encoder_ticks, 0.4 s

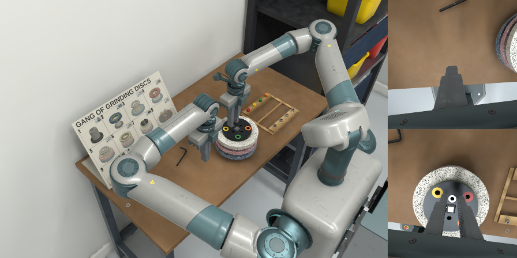R joints 115 46 -111 118 -76 79 -108, 526 -233 135, 0 0 -100, -8 -100 0, 22. L joints 99 16 -87 111 100 -92 95, 490 -11 148, 0 0 -100, 0 -100 0, 0. Torso joints 660. Base. Camera -75 694 1275, 45 -51 -73, -77 -64 -2
3356,2574,780,3392,1179,2951,818,22,3175,2234,1055,3317,3183,1005,3132,0,660,0,0,2048

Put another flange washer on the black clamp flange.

3429,2664,787,3440,1226,3011,779,26,3175,2233,1056,3317,3184,1005,3133,0,659,0,0,2048
